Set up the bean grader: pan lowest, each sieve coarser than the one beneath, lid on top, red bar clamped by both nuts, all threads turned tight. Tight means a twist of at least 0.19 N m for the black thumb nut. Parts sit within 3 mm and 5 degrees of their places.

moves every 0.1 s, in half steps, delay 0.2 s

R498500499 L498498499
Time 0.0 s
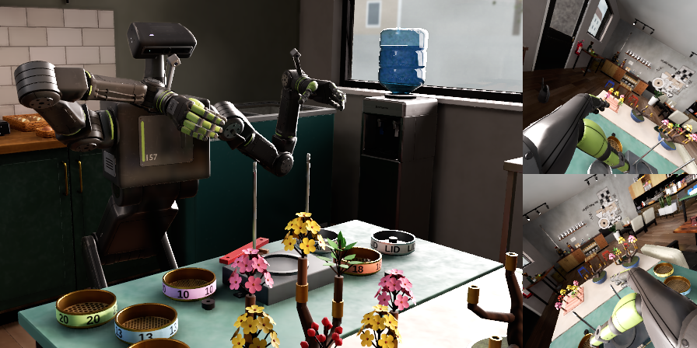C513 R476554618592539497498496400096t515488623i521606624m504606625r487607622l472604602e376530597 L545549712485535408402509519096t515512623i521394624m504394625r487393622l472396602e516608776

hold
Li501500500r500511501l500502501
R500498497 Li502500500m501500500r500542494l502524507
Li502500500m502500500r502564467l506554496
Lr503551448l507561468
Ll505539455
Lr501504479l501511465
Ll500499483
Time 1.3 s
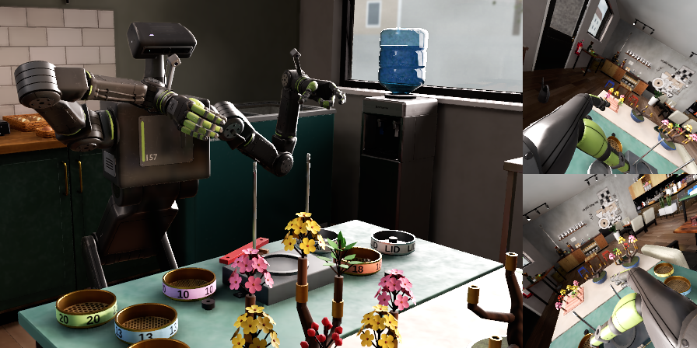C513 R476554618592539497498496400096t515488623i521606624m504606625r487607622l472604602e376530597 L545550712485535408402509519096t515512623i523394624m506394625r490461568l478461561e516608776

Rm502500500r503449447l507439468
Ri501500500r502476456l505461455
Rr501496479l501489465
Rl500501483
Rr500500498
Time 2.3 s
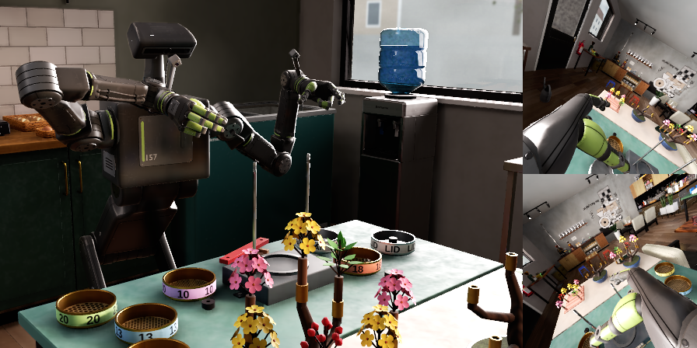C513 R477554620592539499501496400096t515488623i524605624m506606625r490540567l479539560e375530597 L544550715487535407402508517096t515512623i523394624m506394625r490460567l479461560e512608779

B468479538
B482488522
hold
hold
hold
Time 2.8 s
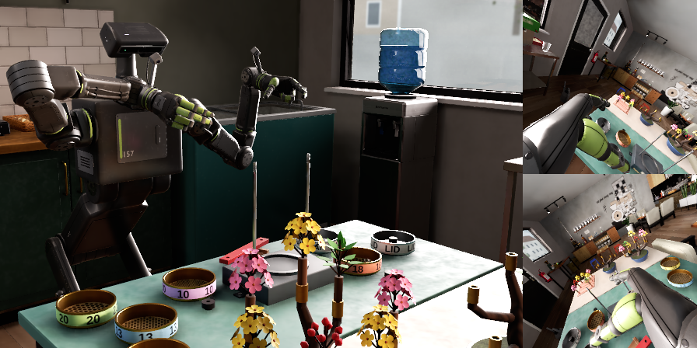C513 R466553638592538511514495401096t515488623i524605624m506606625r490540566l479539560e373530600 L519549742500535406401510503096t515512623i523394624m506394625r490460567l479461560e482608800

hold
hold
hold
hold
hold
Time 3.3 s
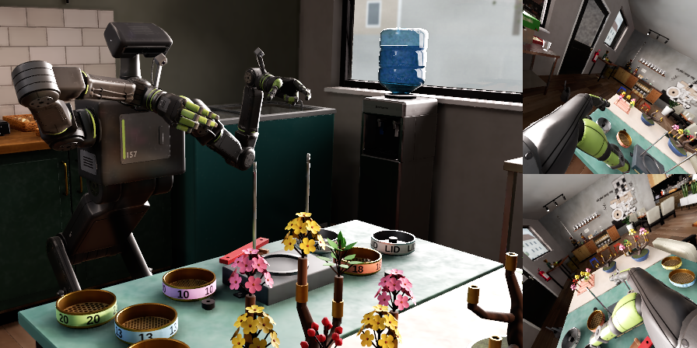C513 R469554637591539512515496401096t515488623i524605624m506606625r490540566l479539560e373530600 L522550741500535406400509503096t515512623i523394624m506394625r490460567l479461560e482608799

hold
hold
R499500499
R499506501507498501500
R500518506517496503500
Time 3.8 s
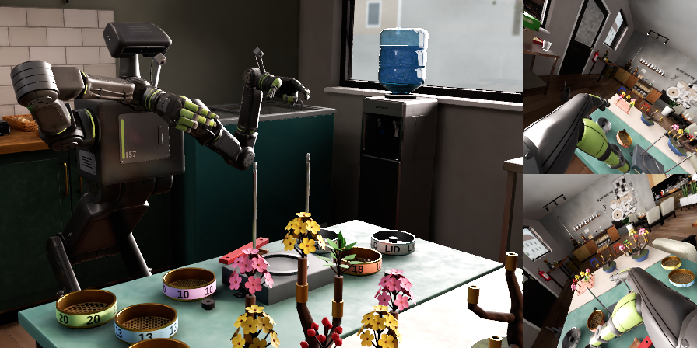C513 R469554637591539512515496401096t515488623i524605624m506606625r490540566l479539560e373530600 L521550741500535406400509503096t515512623i523394624m506394625r490460567l479461560e482608799

R501530513527494504500
R501542521538490507500e500526489
R501552530551488509500e497534486
R497556540562488512500e497544483
R493556549572488513500e496552482
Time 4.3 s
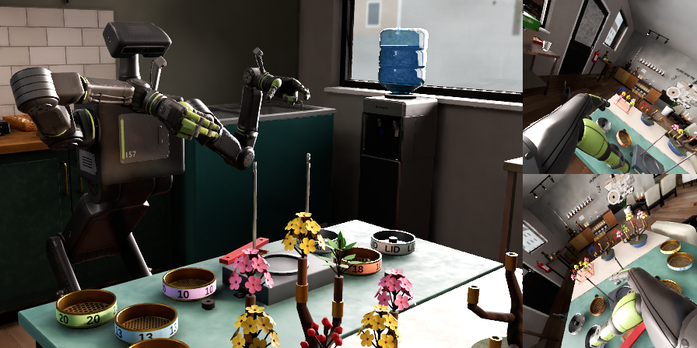C513 R469560641589539523519515403096t515488623i524605624m506606625r490540566l479539560e373534598 L521549741500535406400509503096t515512623i523394624m506394625r490460567l479461560e482608799

R488552559585490515500e494562480
R484544566595492516500e492570480
R480532571606494519500e486574483
R477516568614498522500e480580486
R476496561621502524500e475580491
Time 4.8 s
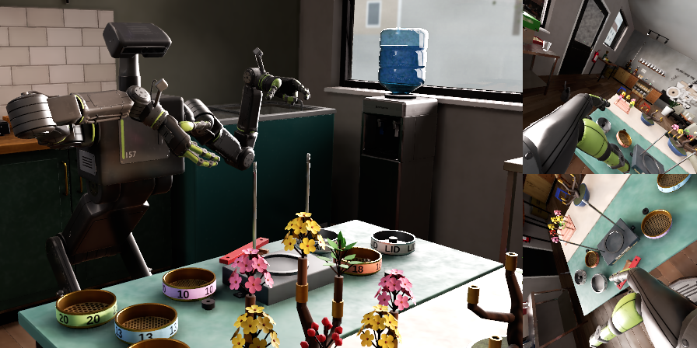C513 R467573656583524551521571433096t515488623i524605624m506606625r490540566l479539560e372550593 L521549741500535406400509503096t515512623i523394624m506394625r490460567l479461560e482608799

R478476547628506528500
R483460528634510531500
R489450503638512532500
R493450476640516534500
R502452448641518535500
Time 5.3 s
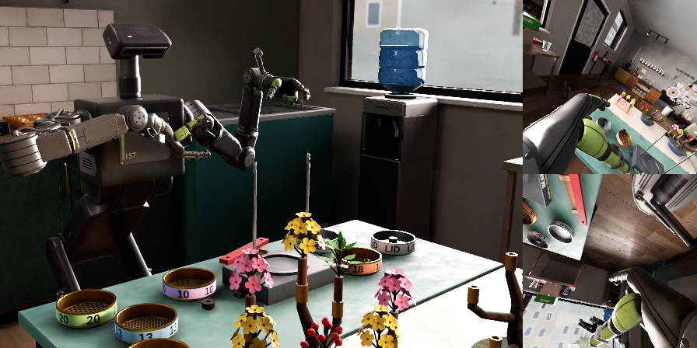C513 R461570672586477546498588547096t515488623i524605624m506606625r490540566l479539560e365571591 L521549741500535406400509503096t515512623i523394624m506394625r490460567l479461560e483608799

R508464422640520534500
R511484397637524534500
R508506383633526532500
R504530373630528529500
R498554370624530526500
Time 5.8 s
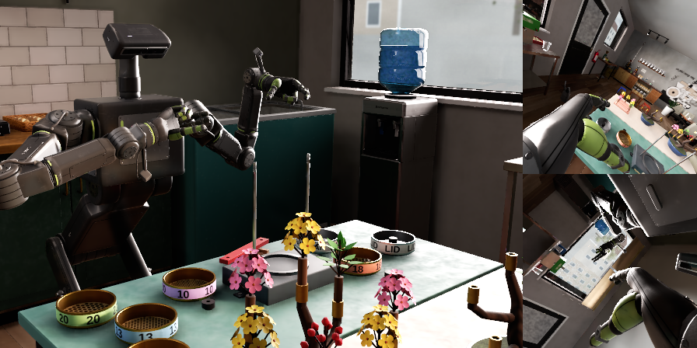C513 R462559655598482494502477597096t515488623i524605624m506606625r490540566l479539560e353590595 L521550741500535406400509503096t515512623i523394624m506394625r490460567l479461560e483608799

R490574375614534525500
R481590387604536523500
R472598401595536522500
R465600413583536519500
R462598430572534516500
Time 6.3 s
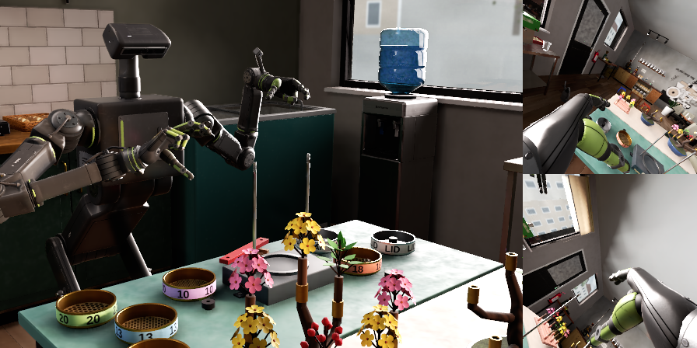C513 R462574625593525472534411530096t515488623i524605624m506606625r490540566l479539560e339601603 L521549741500535406400509503096t515512623i523394624m506394625r490460567l479461560e483608799

R461590446561532516500
R462578459551528515500e476506521
R468564470540522512500e480506520
R475548480528518509500
R482530487517512506500
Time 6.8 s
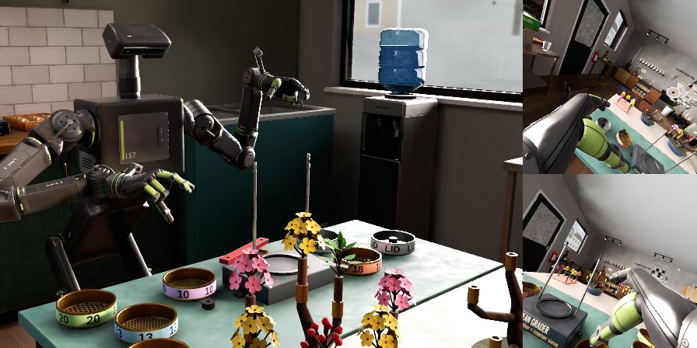C513 R451602605576561476545425452096t515488623i524605624m506606625r490540566l479539560e330604609 L521549741500535406400509503096t515512623i523394624m506394625r490460567l479461560e483608799

R492514494508506503500
hold
hold
hold
R500500497
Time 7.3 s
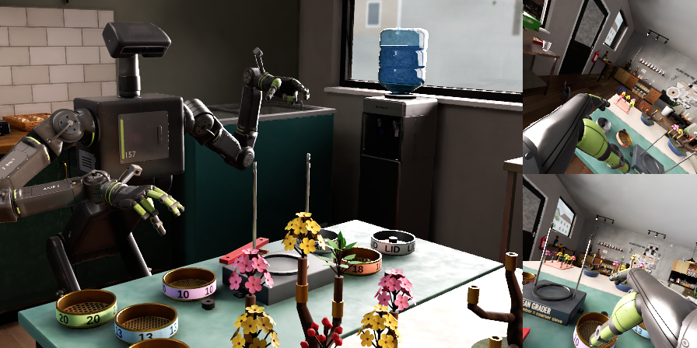C513 R447610603571567479543435437096t515488623i524605624m506606625r490540566l479539560e328605611 L521549741500535406400509503096t515512623i523394624m506394625r490460567l479461560e482608799

R501504496t500505501i500493501m500494500 L500502494t500495501i501508501m500506500
R503522492t500512501i500485501m500488500 L506516483501500499500t500488501i500515501m500512500
R507542487t500512501i500486501m500488500 L516536468503502494500t500488501i500514501m500512500
R511562483500500503500t500513500i500489500m500488500 L523558449507504487500t500487500i500511500m500512500
R513568482t500512500i500489500m500488500 L529572438513506482500t500488500i500511500m500512500
R510556485t500513500i500489500m500488500 L530580434516508476500t500487500i500511500m500512500
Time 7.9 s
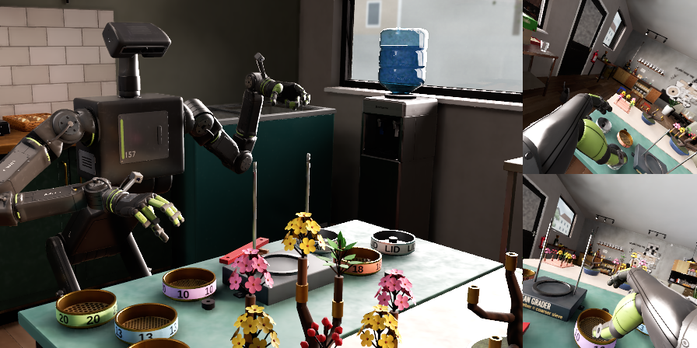C513 R447614602571567479543435437081t515498624i524592626m506596625r490540566l479539560e328607613 L522553738500536407401511504081t515502624i523408626m506404625r490460567l479461560e480611798

R506536489t500513500i500489500m500488500 L530584431519508470500t500487500i500511500m500512500
R503518494t500511500i500488500m500488500 L529584429521510468500t500489500i500512500m500512500
R501510496t500510500i500488500m500488500 L526584429521510468500t500490500i500512500m500512500
Rt500509500i500494500m500493500 L520584429523510466500t500491500i500506500m500507500
Rt500502500i500496500m500495500 L515584427523512466500t500498500i500504500m500505500
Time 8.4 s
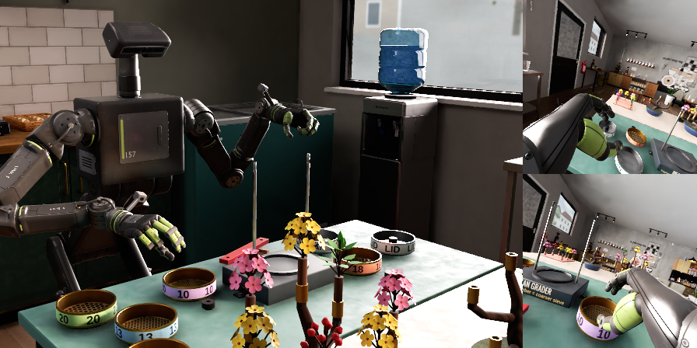C513 R450627599570568479544436437045t515517624i524575626m506577625r490540566l479539560e329613617 L530575721503549413407532515045t515483624i523425626m506423625r490460567l479461560e473623791

Rt500503500m500496500 L508584425521512468500t500497500m500503500
Ri500497499m500498499 L502586425520510469500i500503499m500502499
Rt501511497i499494498m500495498r500500498l500500498 L496586425519510470500t501489498i500506499m500505499r500499498l500500498
Rt500503499i500498499m500498499r500500499l500500499 L492586424517508472500t500497499i500501499m500502499r500499499l500500499
Rt500508498i500497499m500496499r500500498l500500498 L488584425516508476500t500491498i500503499m500505499r500499498l500500498e475528463
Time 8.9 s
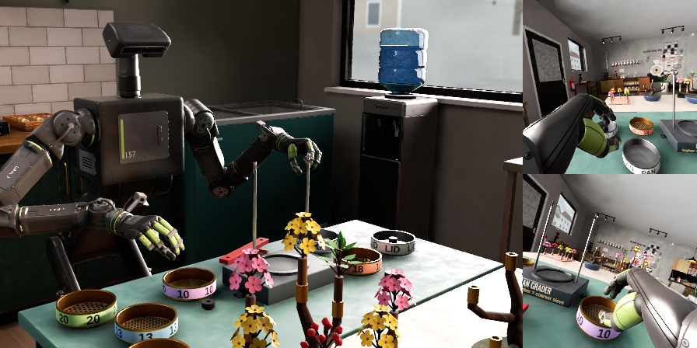C513 R450627598570568479544436437027t515525624i524566625m506568625r490540566l479539560e329613617 L533600700512563423424555534027t515475624i523434625m506432625r490460566l479461560e467630784

Rt500498501i500502501m500501501r500500501l500500501 L484582426514506480500t499504501i500496501m501498501r500500501l500500501
R500500500t500504499i500499500m500499500r500501499l500500499 L485576431509504486500
Rt500495501i500504501m500503501r500500501l500500501 L486566441504502493500t500505501i500497501
L492548458501502499500m500499500
L495532472
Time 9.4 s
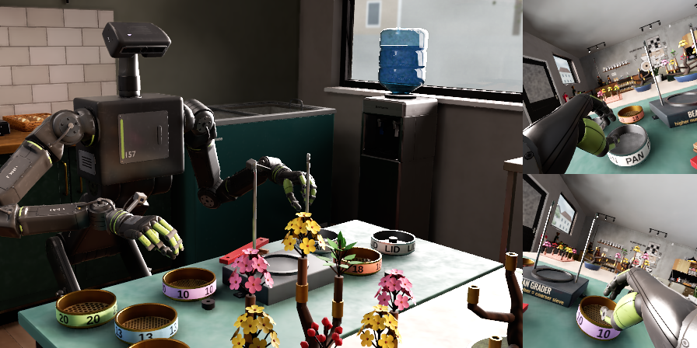C513 R450628598570568479544436437018t516531623i523564625m506565624r490540565l479539558e329613617 L530621680520568430437564544025t515473624i523433626m507433625r490460566l479461559e461637775

Rt500498501 L497518486
L499508493
hold
L500500500
hold
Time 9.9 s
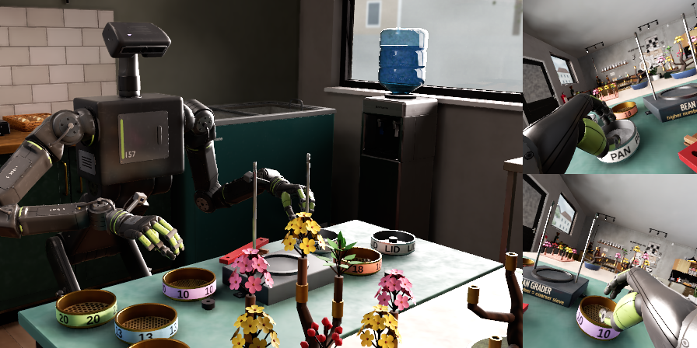C513 R450628598570568479544436437026t515526624i523567625m506567625r490540566l478539559e329613617 L529627675520568430437564544026t515473624i523433626m507433625r490460566l479461560e458640770

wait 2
L499518499
L496538499
L496548499
L500544500t500496500i500506500m500505500
L501538501
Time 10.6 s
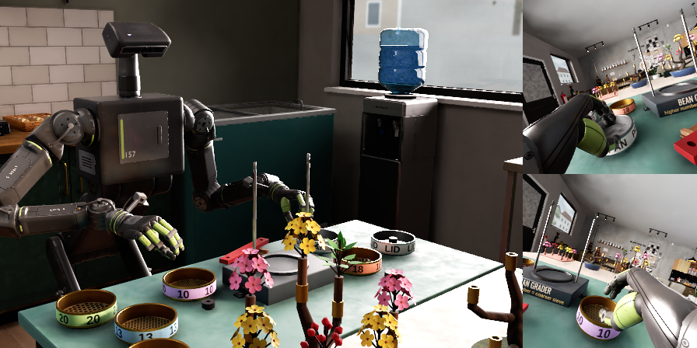C513 R450628598570568479544436437026t515526624i523567625m506567625r490540566l478539559e329613617 L528633674520568430437564544026t515473624i523433626m507433625r490460566l479461560e456639771

L499530501t500496500i500506500m500505500
L500516500501500499500t500497500i500506500m500505500
Lt500497500i500506500m500505500
Lt500497500i500506499m500505500
Lt500499500i500502499m500505500
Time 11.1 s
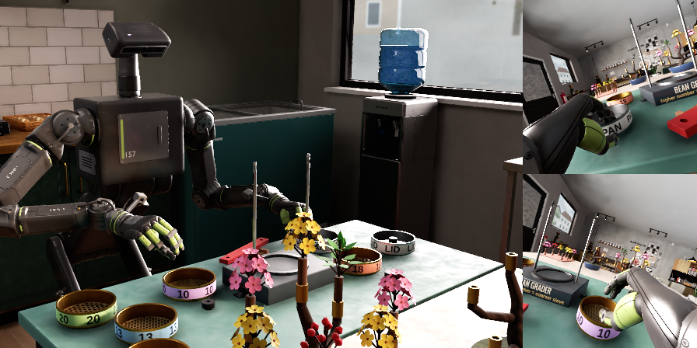C513 R450628598570568479544436437026t515526624i523567625m506567625r490540566l478539559e329613617 L529640675520568430437564545013t515469624i524441626m507440625r490460566l479461560e455638774

Lt500501500m500505500
Lm500505500
Lt500498500m500501500
Lt500491498i499504499m499502498r500500498l500500499
Lt501486496i499506498m499503497r500500497l500500497
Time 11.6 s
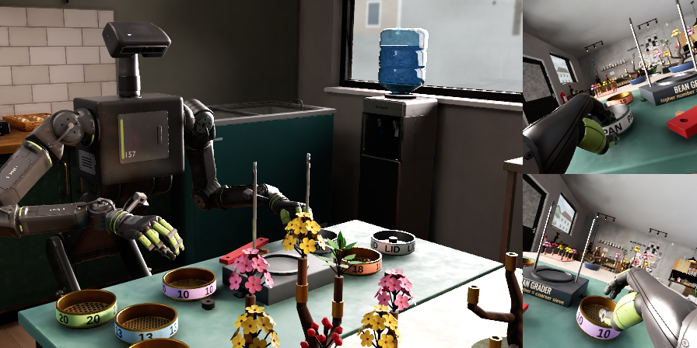C513 R450628598570568479544436437026t515526624i523567625m506567625r490540566l478539559e329613617 L529640675520569430437564545009t516469624i524443625m507447625r490460566l479461560e455638774

Lt501486495i498508497m499504497l501500497
Lt501487496i498509497m500504498r500500497
Lr500500497l501499498
Ll500500498
Lm500504498r500500497l500500498
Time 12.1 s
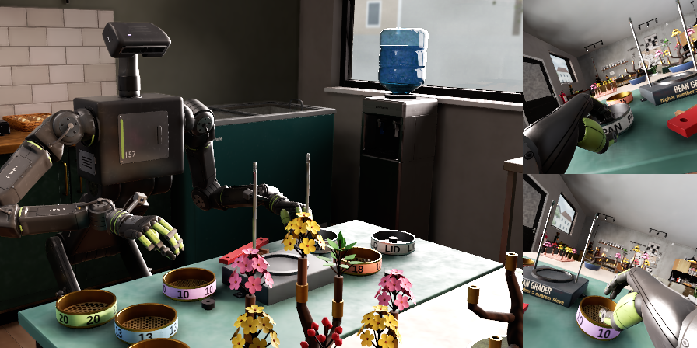C513 R450628598570568479544436437026t515526624i523567625m506567625r490540566l478539559e329613617 L529641674520569430437564545004t515465624i523444625m506448624r490460563l479461557e455638774

L500496500l500500498
Lr500500497l500499498
hold
Lr500499498l500499498
hold
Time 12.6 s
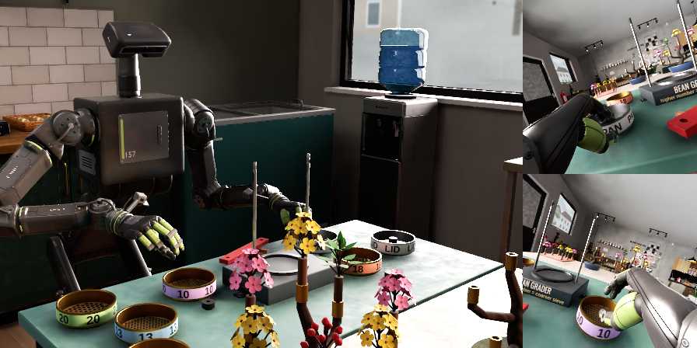C513 R450628598570568479544436437026t515526624i523567625m506567625r490540566l478539559e329613617 L529640675520569430437564545004t515466624i523444625m506448624r491460559l479460553e455638773

hold
L493478490r499499499l500499499
L482456479
L465442462
L452438449500502500500r500498499e498518455
L445442436501508499500e520512463
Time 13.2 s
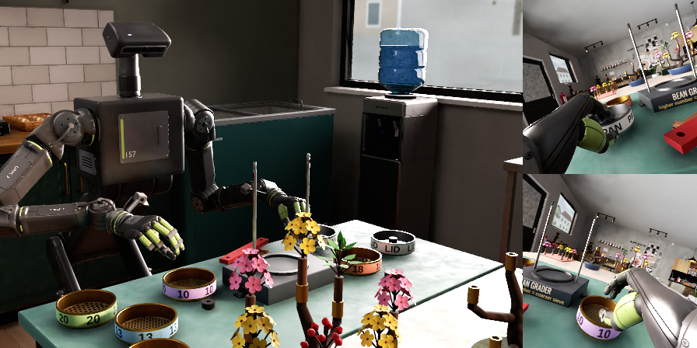C513 R450628598570568479544436437026t515526624i523567625m506567625r490540566l478539559e329613617 L527636672520569430437564545004t516466624i523444625m506448624r490458557l478458551e454640770

L441452429500512497500e530508462
L437464425500512497500e526508458
L434474422501510499500e531506458
Re499494496 L437482419501510499500e534502455
L441488415501508499500e537500449
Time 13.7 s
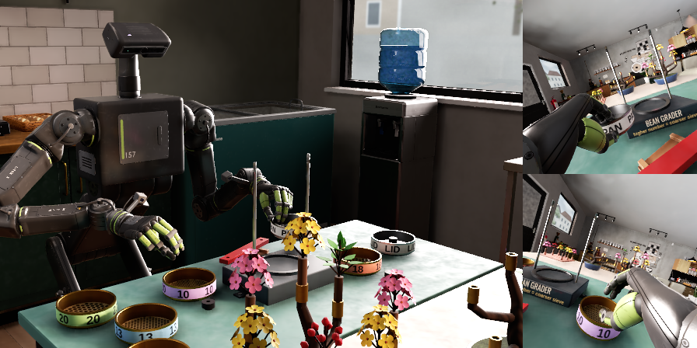C513 R450628598570568479544436437026t515526624i523567625m506567625r490540566l478539559e329613617 L512623655516569429441564550004t516466624i523444625m506448624r490457556l478458551e457644757

L451492411501506499500e541498439
L462494408499504499500e547494434
L482494411499504499500e554488435
L502494422e556482440
L519494439e541484451
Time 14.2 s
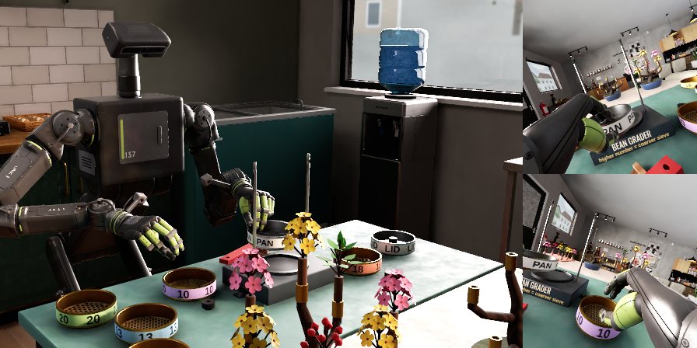C513 R450628598570568479544436437026t515526624i523567625m506567625r490540566l478539559e329613616 L496620629511570429445563554004t516466624i523444625m506448624r490457556l478458551e468644742

L524498456e524488462
L524500470t499488496i499507498e514490475
L520500480e511492483
L516500487
L510500493
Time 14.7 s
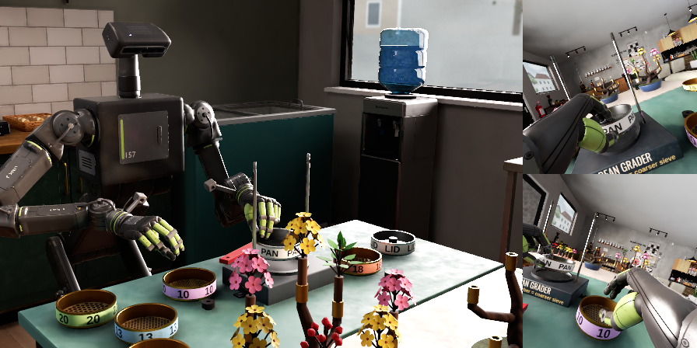C513 R450628598570568479544436437026t515526624i523567625m506567625r490540566l478539559e329613616 L500620614510570430446563556005t515466624i523444626m506448624r490457556l478458551e477640729

L506498497
L503498500
hold
hold
hold
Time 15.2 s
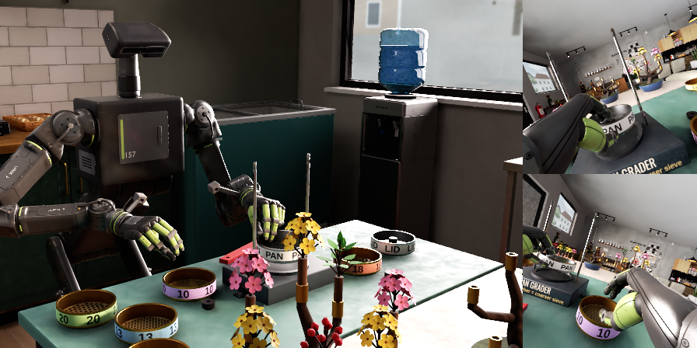C513 R450628598570568479544436437026t515526624i523567625m506567625r490540566l478539559e329613616 L502621612510570430446563555005t515466624i523444626m506448624r490457556l478458551e479639727

hold
hold
L500496506
hold
hold
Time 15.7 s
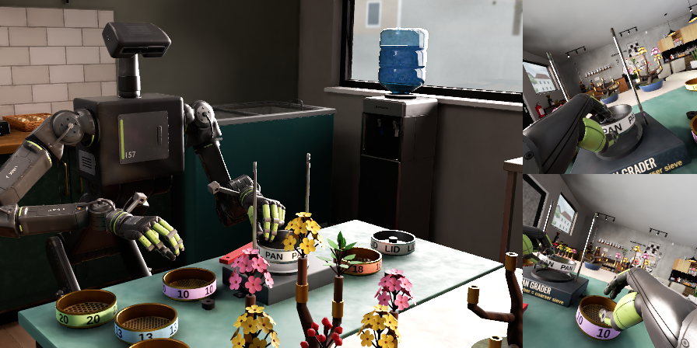C513 R450628598570568479544436437026t515526624i523567625m506567625r490540566l478539559e329613616 L502621612510570430446563555005t515466624i523444626m506448624r490457556l478458551e479639727

Lt501488496i499507497
hold
L500500503
L496512504493500499500
L494526506489500497500e483510525
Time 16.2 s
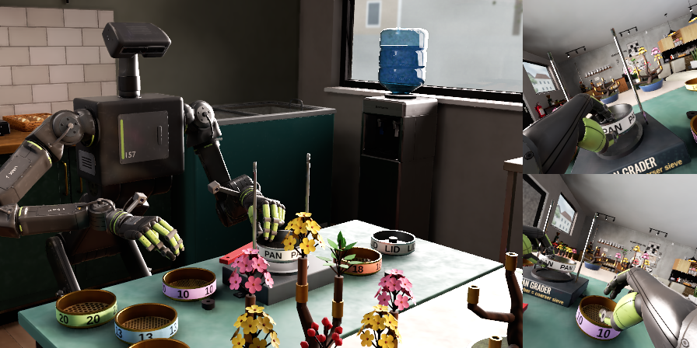C513 R450628598570568479544436437026t515526624i523567625m506567625r490540566l478539559e329613616 L502621613510570430446563555004t515466624i523444625m506448624r490457556l478458551e479639728

L496526507490500499500e489508523
L497518506
L497510506499500501500
L497504506503500503500
L499502504504500504500
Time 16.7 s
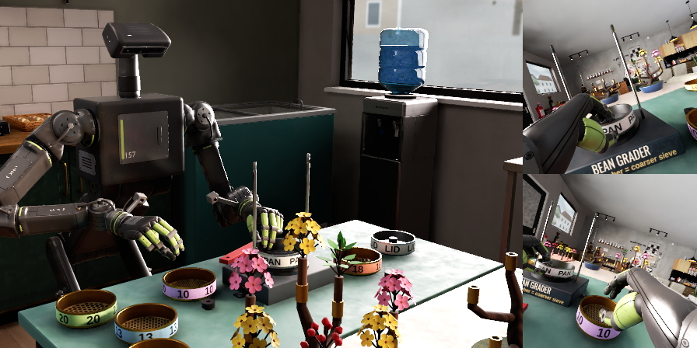C513 R450628598570568479544436437026t515526624i523567625m506567625r490540566l478539559e329613616 L501626613510566426446566552004t515466624i523444625m506448624r490457556l478458551e476641732

L500504503507500504500
Lt501489497m499506497
hold
L497498503
hold
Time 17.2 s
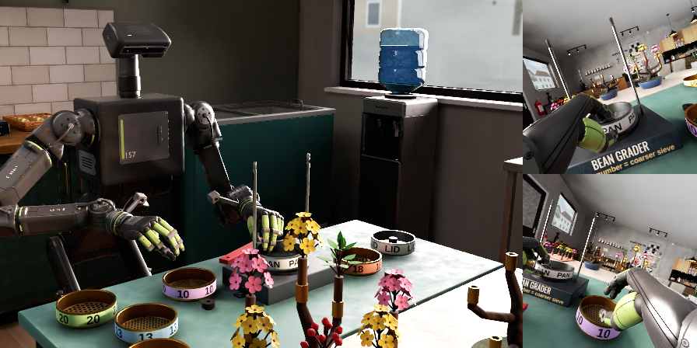C513 R450628598570568479544436437026t515526624i523567625m506567625r490540566l478539559e329613616 L501628613508570429444562554003t515464623i523444625m506447624r490457556l478458551e477641731

hold
R506512509 L499496501
R508526514499500499500 L500498500501500501500t501493498i499505498m500505497
R507536513 Lt500497499i500502499m500502499
R504538507 L500494503t500501500i500499500m500499500
R503540503 Lt499503500i500497500m500496500
